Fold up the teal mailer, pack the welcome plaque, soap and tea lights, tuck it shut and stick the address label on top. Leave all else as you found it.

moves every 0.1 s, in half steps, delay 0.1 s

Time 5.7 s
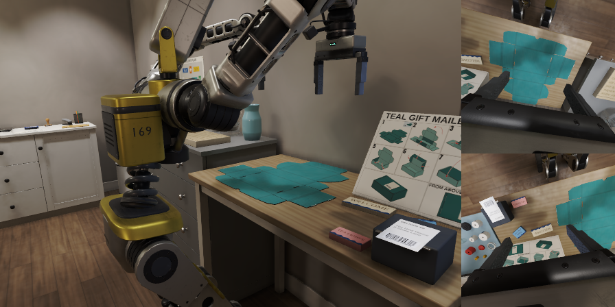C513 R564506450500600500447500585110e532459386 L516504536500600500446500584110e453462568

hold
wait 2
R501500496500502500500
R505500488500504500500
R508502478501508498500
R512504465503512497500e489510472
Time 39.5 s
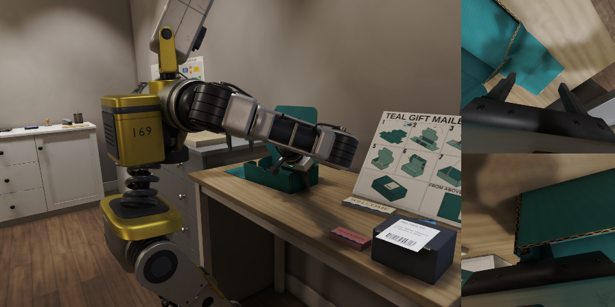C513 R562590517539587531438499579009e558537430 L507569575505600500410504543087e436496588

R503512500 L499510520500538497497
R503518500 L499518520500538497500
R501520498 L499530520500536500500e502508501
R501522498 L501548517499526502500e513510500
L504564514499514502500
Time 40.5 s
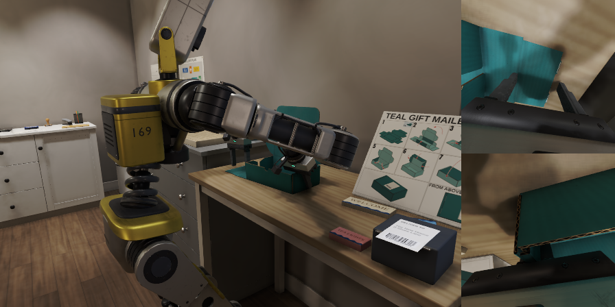C513 R564590517537588530438499578009e558536430 L507588583503600496437505578081e439505589

hold
L503500500
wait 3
L501500498
hold
hold
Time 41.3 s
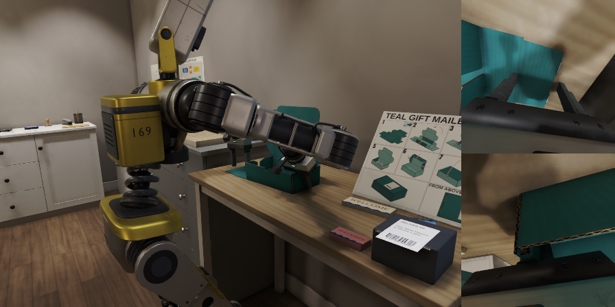C513 R564590517537588530438499578009e558536430 L507588583503600496438505578081e439505589

hold
L504512501
L506522500
L508518497
L509508492
L512504486
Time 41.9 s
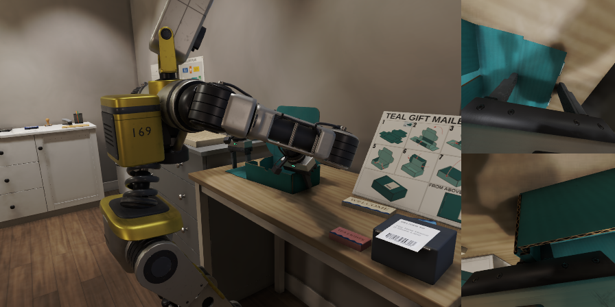C513 R564590517537588530438499578009e558536430 L508591583503600496437505578081e441506589

L513502485
L509492489
L508482491
L510470488
L514466483
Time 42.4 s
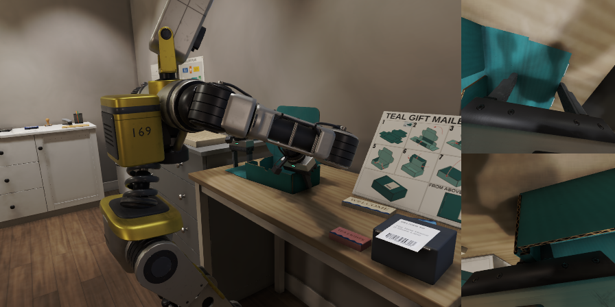C513 R564590517537588530438499578009e558536430 L509589581503600497437504578082e442505588

L518462479
L523460473
L527464468
L530470462e525478492
L531476461e525482492
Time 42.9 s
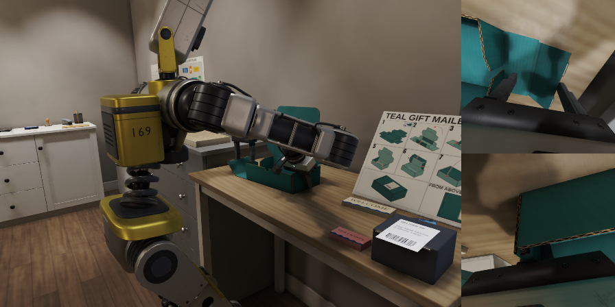C513 R564590517537588530438500578009e558536430 L512580578502600498437503578082e444501588

L527480468498500499483
L502478507
L475474547498500499466
L457486571
L453502576497500500478
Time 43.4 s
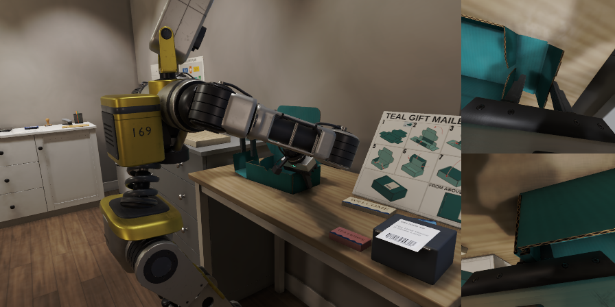C513 R564590517537588530438499578009e558536430 L515573574503600497437504578049e444498587

L452512577499500502500
L456518570500500500495
L468540549e482512503
L484562528
L495572512502500501500
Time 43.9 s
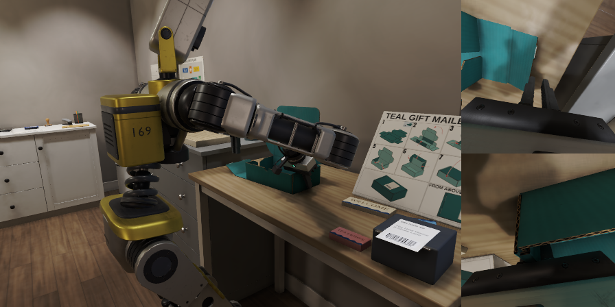C513 R564590517537588530438499578009e558536430 L502577594504600495437506578015e432502589

L502568501
L514534483
L527496468
L534474461497500497500
L535470459492500493503
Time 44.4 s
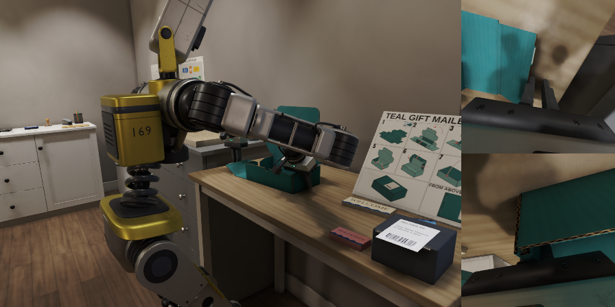C513 R564590517537588530438499578009e558536430 L504588593503600496437505578014e436505589

L540476450489500491503
L541484449489500488508
L531476464497500479500
L525468474502502470519e465486501
L524466475505502467500e460486500
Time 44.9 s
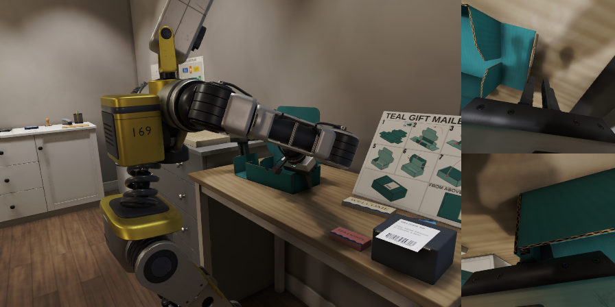C513 R564590517537588530438499578009e558536430 L513580582514599491438516577016e436504589

L526468475509502468531e462498502
L528474474512502468500e467504501
L531482474512504468513e476502500
L534490469513504469500e496506499
L538496464513504472506
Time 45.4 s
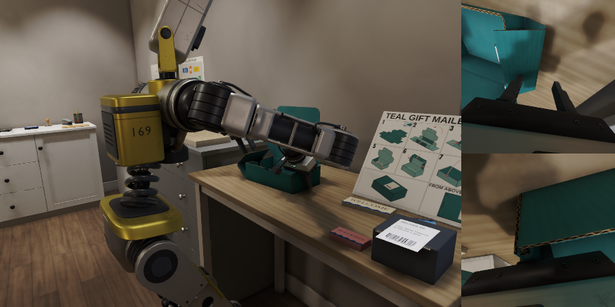C513 R564590517537588530438500578009e558536430 L519572575543590499447527581059e428503589

L539506460508504478500
L537514460503502487485
L528516464503500497500
L520518470506498505489
L512522476509494511500
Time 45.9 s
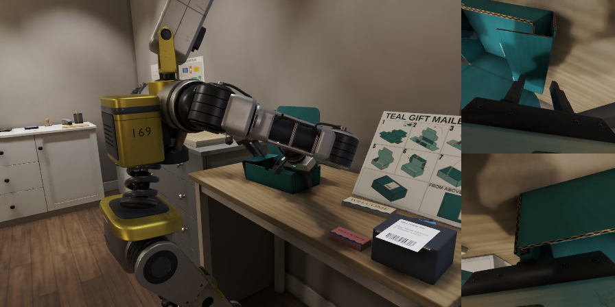C513 R564590517537588530438500578009e558536430 L528572566558581504454529584050e434505589

L510524482514490512493
L503530490520486517500
L498534496521484521500
L497524500514488515500
hold
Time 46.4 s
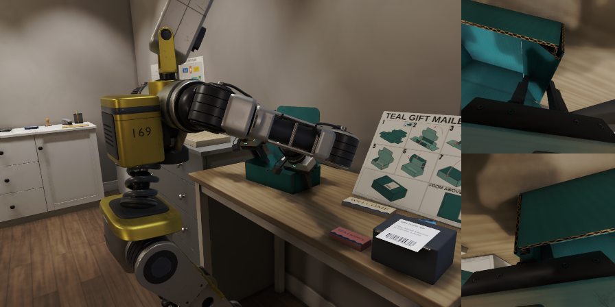C513 R564590517537588530438499578009e558536430 L530578560548585519444513582036e450505587

hold
L502504504502500501500
hold
hold
L498516506506496505487
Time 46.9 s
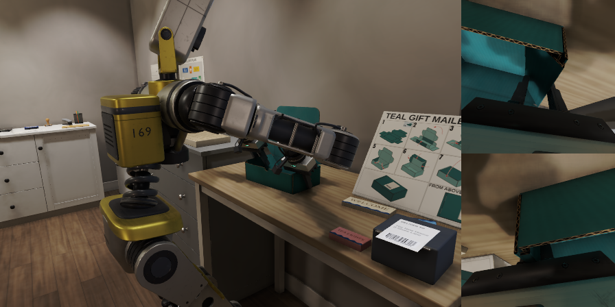C513 R564590517537588530438499578009e558536430 L530580560544586525441508580036e452506586

L494528510512492510477
L492534509509492508500e526508491
L495542506502498504492e515508495
L496544505499500504500e506514500
L496546502
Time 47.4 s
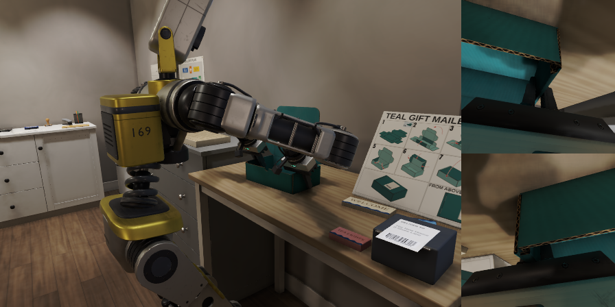C513 R564590517537588530438499578009e558536430 L529583562540586532437500578011e455506585

L496542502
L496540502
L496538502
L494544500
L494552500
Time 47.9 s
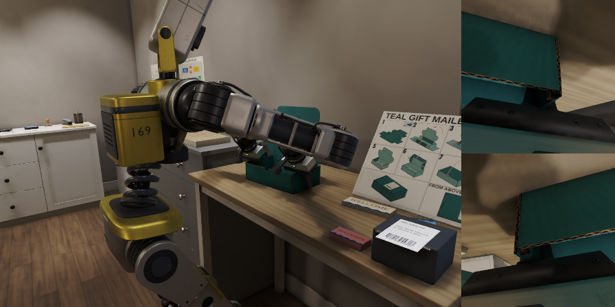C513 R564590517537588530438499578009e558536430 L529589562539586532437500578009e457509585

L493556502
L493554502
hold
hold
hold
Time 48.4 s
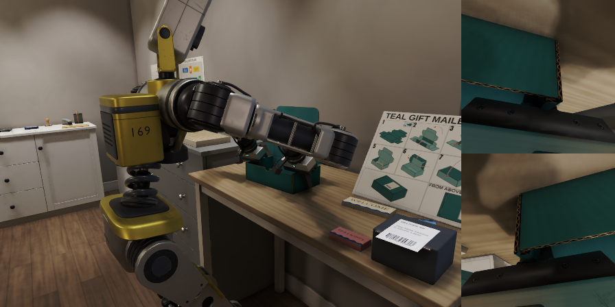C513 R564590517537588530438499578009e558536430 L528590562538587531437500578010e457510585

R502510504504500495510 L497528503501500498509
R505500507504498495516 L500506503501500498515
R505498507 L502502504
R505494504503500497500 L503496503
R496468499500500500500 L497466497501500498500
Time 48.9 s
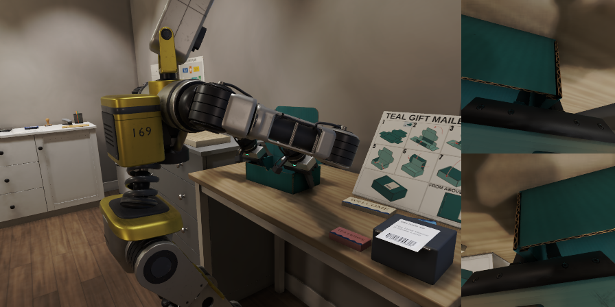C513 R564589518538587531437500578025e558536430 L528589562537588530437500578025e456509585

R490432494496500505500 L488428492497500503500
R485408484493502508500 L481404489493502508500
R485410477492506512506 L471404491488502511508
R500438469494518513500 L453420512481502510500
R517470462497530513505 L435440539475504510510
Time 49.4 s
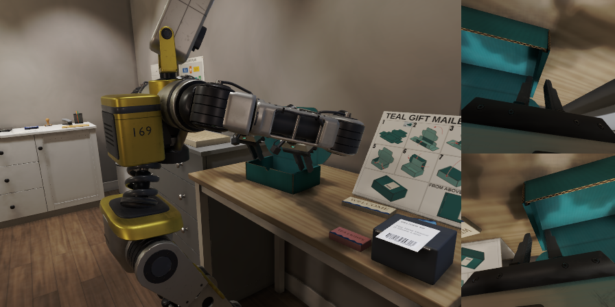C513 R562572515534590527439499579031e561527430 L524571561533591526437501578030e450500586

R525492461500534513500 L423456556471506509500
R531502461500536513505 L426466555474506506500
R531508461501536511500 L454480535483504504500
R531508461501536511506 L484494513
R531508461501536511500 Le498492499
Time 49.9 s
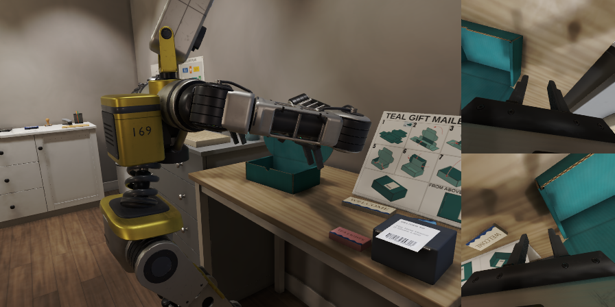C513 R568568504529594517466494594041e562526424 L507559572528596505440514579040e423500589

R530508462501534511505
R528508464501534511500
R530508462499536510505
R530508462499536510500
R530506462501534511505
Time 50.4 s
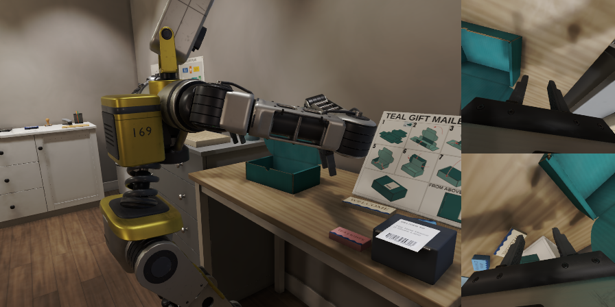C513 R576570494523597508499491600057e562526417 L507559572527596504440513579040e422499588

R530506462501534511500
R530506462502536510506
R528506464501536511500
R530506462501536511505
R528506464499534510500
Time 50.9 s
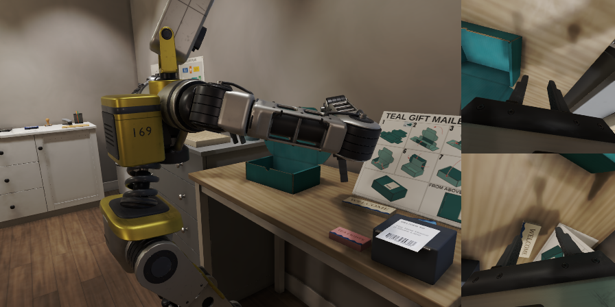C513 R584572483515599503533492594068e561527412 L507559572527596504440513579040e422499588

R528506464499534510505
R528508464501536511500
R528508464502536510505
R528514464502534510500
R529524467499532510500
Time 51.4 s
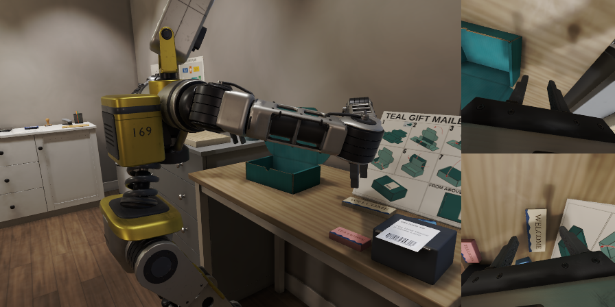C513 R592573474506600500560496580083e560527408 L507559572527596504440513579040e422499588

R520542477499522507500
R509556489500512503500
R501540496
R500514500
hold
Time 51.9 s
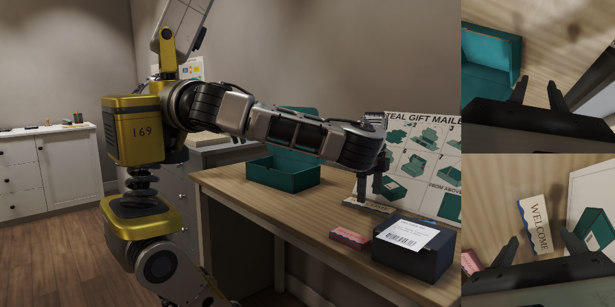C513 R596583468500600500576500565083e559530406 L507559572527596504440513579040e422499588

hold
hold
hold
L499500502
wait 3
R500520500
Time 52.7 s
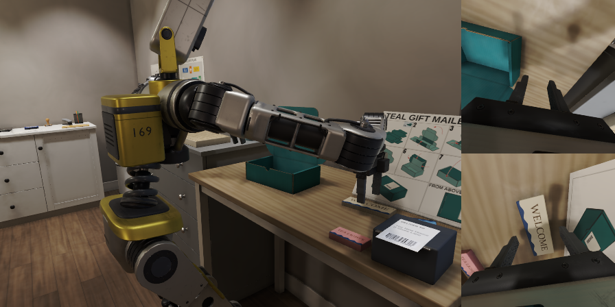C513 R596583468500600500576500565083e559530406 L506559572527596504440513579040e422499588

R500536500
R498538499 L500502500
R500528500
R500516500
hold
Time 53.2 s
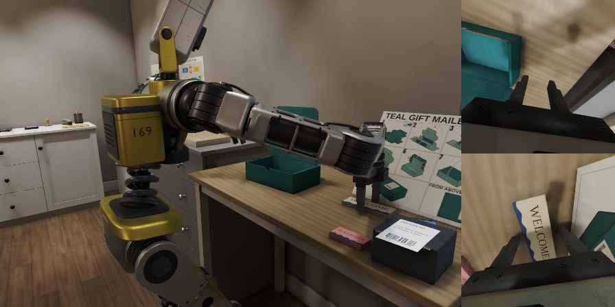C513 R596590468500600500576500565083e558533407 L507560572527596504440513579040e422499588

hold
R500500500500500500462
hold
hold
hold
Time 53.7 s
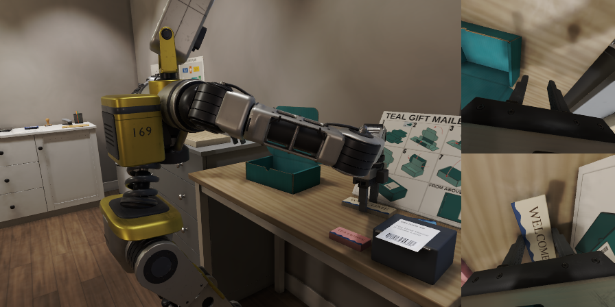C513 R596591468500600500576500565053e558533407 L506560572527596504440513579040e422499588

R500496500
R500480500
R500462500
R500454500
R500456500
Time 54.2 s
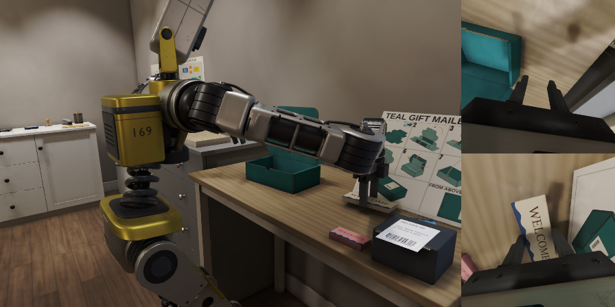C513 R596587468500600500576500565053e559531406 L506560572527596504440513579040e422499588

R500472500
Re499504502
hold
hold
R474486533504510498500
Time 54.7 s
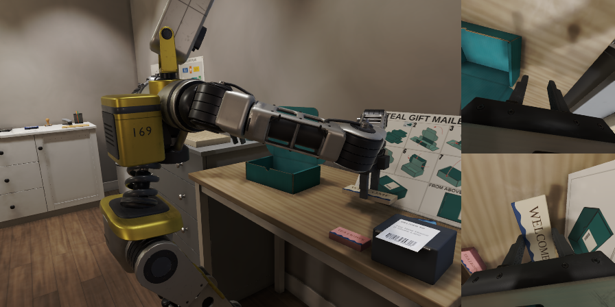C513 R596581468500600500576500565053e559530406 L506560572527596504440513579040e422499588

R447474565508518497500
R433466575507514495500
R433466569504506498500
R433466569502502501500
R432466570502502501500
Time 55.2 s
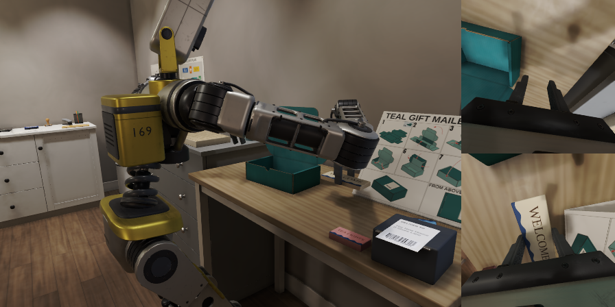C513 R582574484503600505582495558053e560531412 L506560572527596504440513579040e422499588

R432466570502500501500
R432470570
R433476575e501478567
R436482577500498503500
R439488580
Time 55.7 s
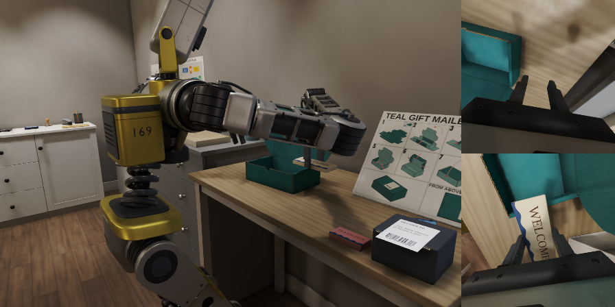C513 R564566504502600505582496558053e561528429 L506560572527596504440513579040e422499588

R438496581499496502500
R443502582497496500500
R448508585497496500500
R450520583496494502500
R455530574497494500500
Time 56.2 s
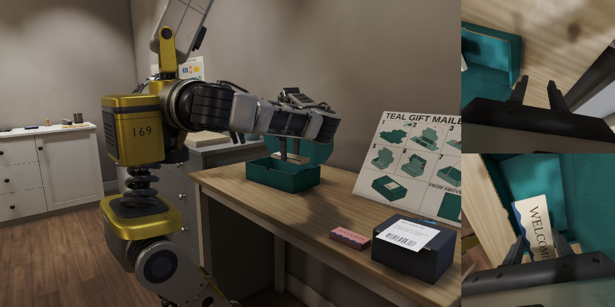C513 R548566527500600502580499560053e555525453 L506560572527596504440513579040e422499588

R470552551498496499500
R486572525
R496582507
R499578502
R500558500500500500500
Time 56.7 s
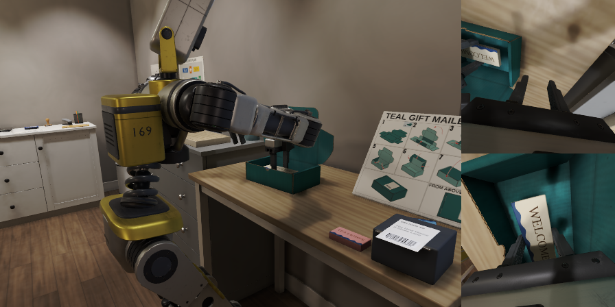C513 R542583536500600500578500562053e546530464 L507560572527596504440513579040e422499588

R501534498
R501514498
R500504500500500500510
hold
hold
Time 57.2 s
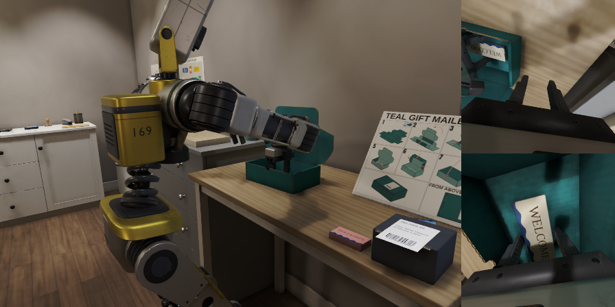C513 R542590536500600500578500563063e545534464 L506560572527596504440513579040e422499588

hold
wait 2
R500454500
R503410497
R510398482498498496500e521460491
R521416463495494493505
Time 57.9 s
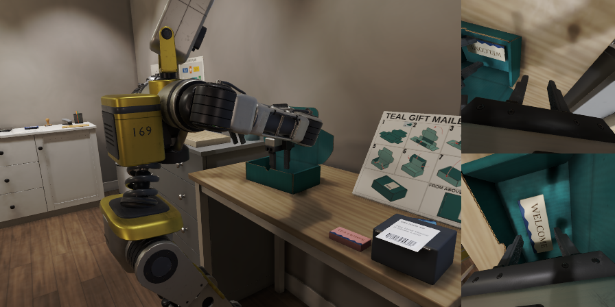C513 R543577536501600501578499563063e547529464 L506560572527596504440513579040e422499588

R539448439493490489500
R553478416490488487500e545470436
R559496406490488487500e545476420
R561500407494488492504e539486415
R562504409495490493500
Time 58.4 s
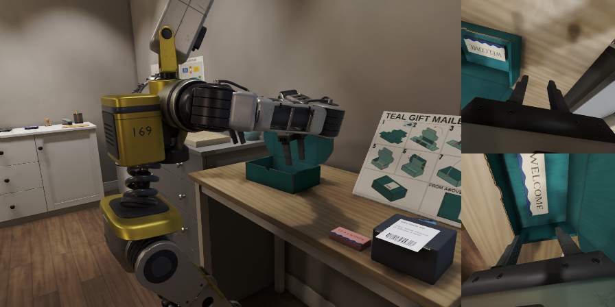C513 R555568516512599495571495570072e557522450 L506560572527596504440513579040e422499588

R564504410495492496500
R563504412495492496500
R563504412497492497500
R563506412497492497500
R564504413497492497504
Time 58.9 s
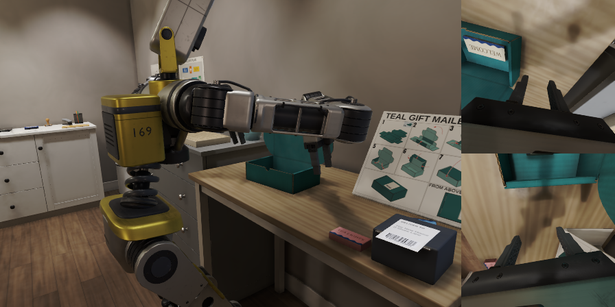C513 R570569494516599493566495575072e563520426 L506560572527596504440513579040e422499588

R564504413495492496500
R563504412495494496505
R561506410495494496500
R562504409494492495500
R564504410494492495500
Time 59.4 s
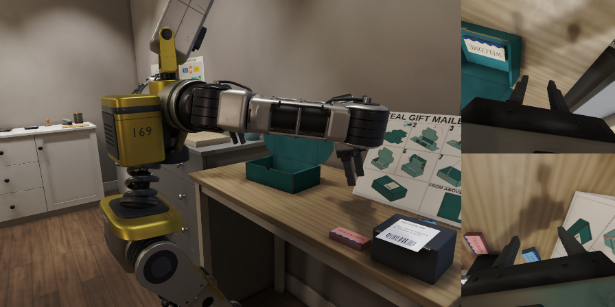C513 R589570467520598491559495580077e561519404 L506560572527596504440513579040e422499588

R564502410493494496503
R561502410491494495500
R561504410492492493500
R559510413492492493500
R552520424492494493500
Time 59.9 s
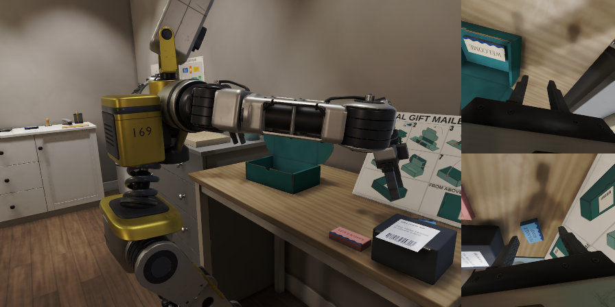C513 R604571445525596487554498584080e556517389 L506560572527596504440513579040e422499588

R534540451
R514556478498500499503
R505540494498500499500
R500514500
hold
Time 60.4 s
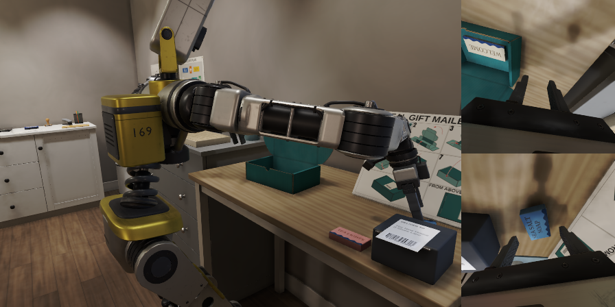C513 R613581434528595484551500586083e554519385 L507560572527596504440513579040e422499588

hold
hold
hold
R500522500
R500544500
R500548500
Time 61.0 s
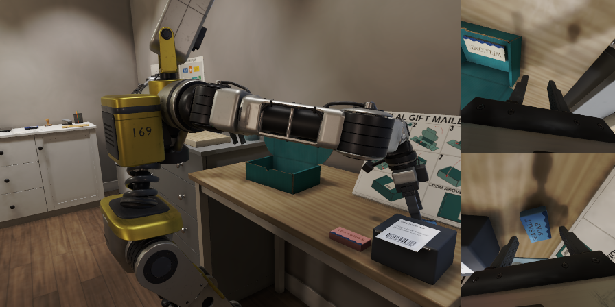C513 R612584434528595484551500586083e554520386 L506560572527596504440513579040e422499588

R500538500
R499520502
hold
R500500500
R500500500500500500460
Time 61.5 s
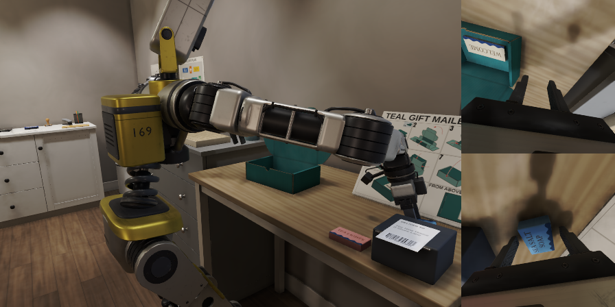C513 R612590434528595484551500586083e554522387 L506560572527596504440513579040e422499588

hold
hold
hold
R500496500
R500480500
R501462498
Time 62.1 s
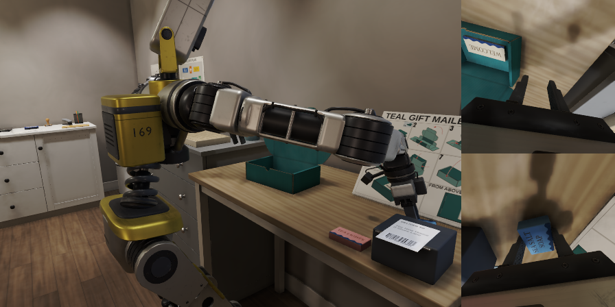C513 R612590434528595484551500586051e554522387 L506560572527596504440513579040e422499588

R500454500
R500456500
R500472500
hold
hold
